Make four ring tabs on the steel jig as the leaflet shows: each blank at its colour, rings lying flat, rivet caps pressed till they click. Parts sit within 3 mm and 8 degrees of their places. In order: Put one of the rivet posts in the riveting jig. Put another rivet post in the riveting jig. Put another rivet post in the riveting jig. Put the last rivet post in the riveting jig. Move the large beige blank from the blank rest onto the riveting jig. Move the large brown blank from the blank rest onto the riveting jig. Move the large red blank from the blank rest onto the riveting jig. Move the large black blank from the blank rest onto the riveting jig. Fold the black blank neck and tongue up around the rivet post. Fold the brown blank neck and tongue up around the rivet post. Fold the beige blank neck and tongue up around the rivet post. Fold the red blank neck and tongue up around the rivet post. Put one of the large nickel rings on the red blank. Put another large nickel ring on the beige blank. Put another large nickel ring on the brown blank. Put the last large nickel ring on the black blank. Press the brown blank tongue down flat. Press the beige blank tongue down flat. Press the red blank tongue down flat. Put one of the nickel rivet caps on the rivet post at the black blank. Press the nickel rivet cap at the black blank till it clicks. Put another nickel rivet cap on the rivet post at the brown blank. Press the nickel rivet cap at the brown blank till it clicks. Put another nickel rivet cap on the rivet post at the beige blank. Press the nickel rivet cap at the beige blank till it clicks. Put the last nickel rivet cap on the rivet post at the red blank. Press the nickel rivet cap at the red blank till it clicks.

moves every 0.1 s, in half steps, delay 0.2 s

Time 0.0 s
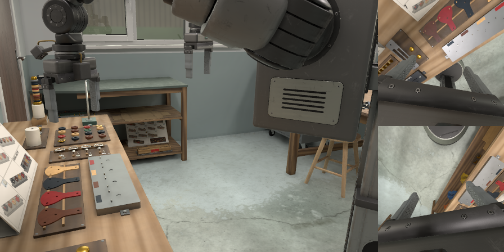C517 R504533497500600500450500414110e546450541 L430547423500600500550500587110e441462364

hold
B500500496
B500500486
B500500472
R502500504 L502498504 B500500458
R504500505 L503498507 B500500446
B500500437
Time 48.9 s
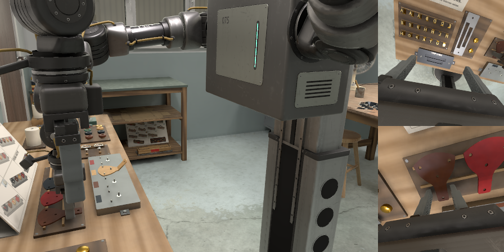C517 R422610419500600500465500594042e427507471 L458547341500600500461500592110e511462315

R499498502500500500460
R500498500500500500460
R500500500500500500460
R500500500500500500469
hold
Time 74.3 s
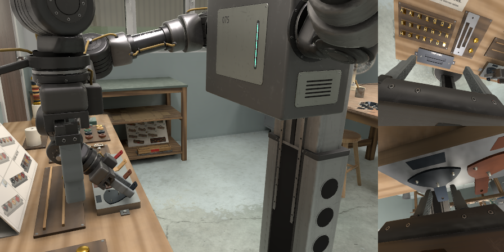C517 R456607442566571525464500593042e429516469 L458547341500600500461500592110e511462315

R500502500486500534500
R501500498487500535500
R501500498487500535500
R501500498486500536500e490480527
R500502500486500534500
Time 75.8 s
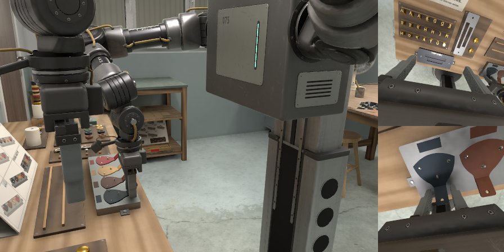C517 R456609443500600500465500594042e423510485 L458547341500600500461500592110e511462315

R500500500500500500460
R500500500500500500460
R500500500500500500464
hold
hold
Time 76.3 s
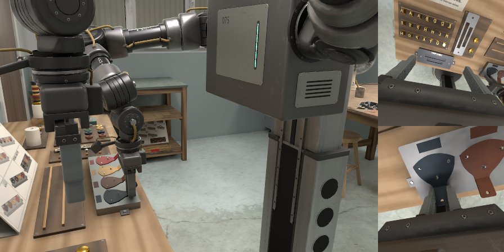C517 R456609442500600500465500594026e423510485 L458547341500600500461500592110e511462315

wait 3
R500498500507500485500
R500496500511500472500
R500496500514500464500
R500496500514500464500
R500496500514500464500
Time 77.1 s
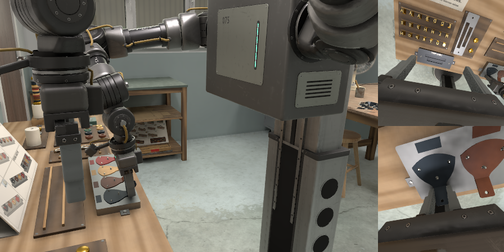C517 R456608443512599505465500594026e423510486 L458547341500600500461500592110e511462315

R500496500514500464500
R500496500514500464500
R500496500515500462500e510506462
R500496500514500464500
R500496500514500464500
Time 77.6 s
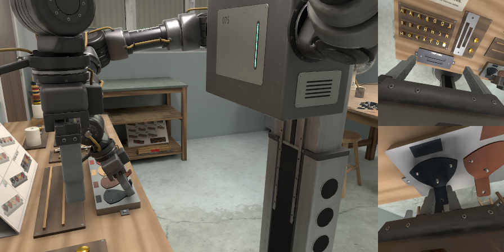C517 R456607442543589516465500594026e424512484 L458547341500600500461500592110e511462315

R500498500514500464500
R500496500513500465500
R498496499509500479500
hold
hold
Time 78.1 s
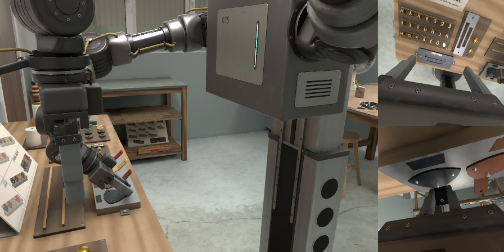C517 R455607442566570525465500594026e429516469 L458547341500600500461500592110e511462315

R502502501500500500500
hold
hold
hold
R500500500500500500516
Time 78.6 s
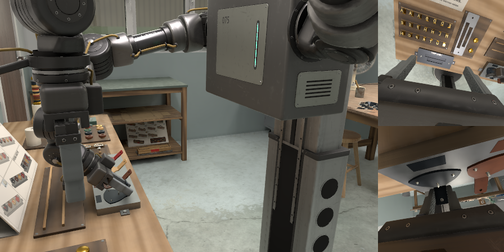C517 R455606442569568526465500594026e430516466 L458547341500600500461500592110e511462315

hold
hold
hold
R502490501497500508500
R501472503492500523500e467458562
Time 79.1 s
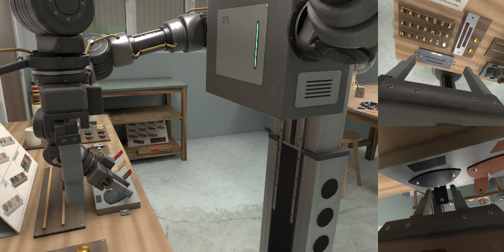C517 R455606442569568526465500594042e430517466 L458547341500600500461500592110e511462315

R499456502487500535500
R498448499484500540500
R498454503484500535500
R495468516487500527500
R489484531491500525500
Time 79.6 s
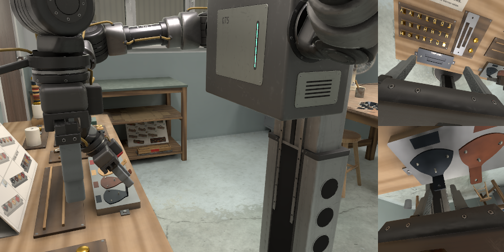C517 R455599443553582521464499593042e424507479 L458547341500600500461500592110e511462315

R485496542490500527500
R483502549488500530500
R484508551487500532500
R485514550489500531500
R484520547489500531500
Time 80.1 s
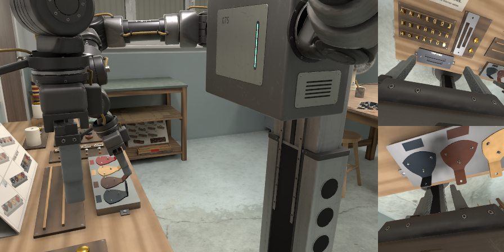C517 R452595451528596510465500594042e421500495 L458547341500600500461500592110e511462315

R486524541489500528500
R488526537490500527500
R492528528493500519500
R497534515496500509500
R500538504
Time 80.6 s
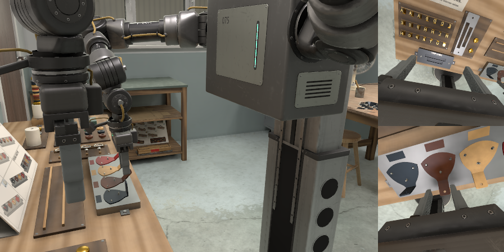C517 R448601462503600501465500594042e421503508 L458547341500600500461500592110e511462315

R501532498
R499522497e502514494
R500512500e500504496
R500506500
hold
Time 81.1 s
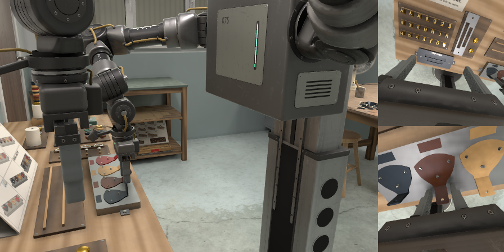C517 R448608463501600500465500594042e421509509 L458547341500600500461500592110e511462315

R500500500
R500500500500500500460
R502500501500500500460
R502500501500500500460
R500500500500500500466
hold
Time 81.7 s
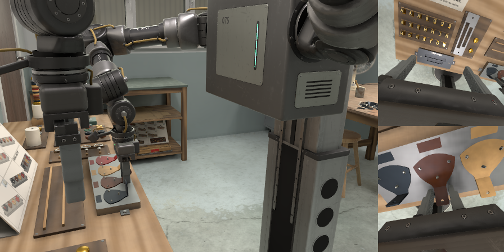C517 R448609463500600500465500594034e421509508 L458547341500600500461500592110e511462315

hold
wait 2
R502498501506500487500
R502496501511500472500
R500496500514500464500
R499496502514500464500
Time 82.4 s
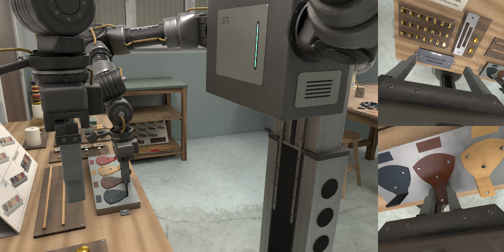C517 R448609463506600503465500594026e421509508 L458547341500600500461500592110e511462315

R498496499514500464500
R498496499514500464500
R500496500514500464500
R500496500514500464500
R498496499514500464500
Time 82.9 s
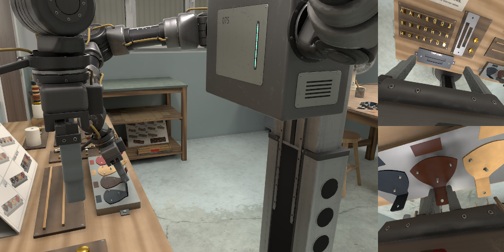C517 R448608463538592514465500594026e421509504 L458547341500600500461500592110e511462315

R498496499514500464500
R500498500514500464500e512516422
R500498500514500466500
R498496499509500479500
hold
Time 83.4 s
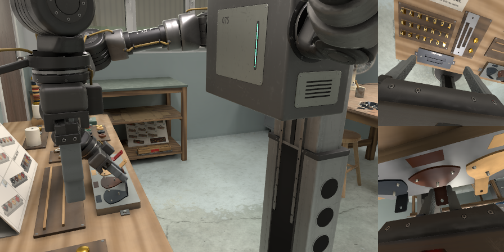C517 R448607463565572524465500594026e423513490 L458547341500600500461500592110e511462315

hold
hold
hold
R500502500500500500516
hold
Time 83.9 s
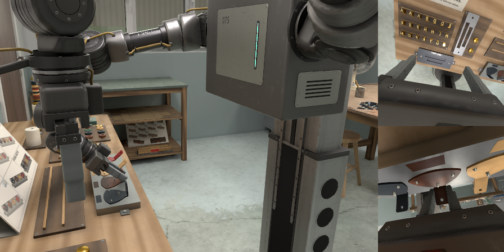C517 R448606463569568526465500594026e424514483 L458547341500600500461500592110e511462315

hold
hold
hold
hold
R500500500
hold
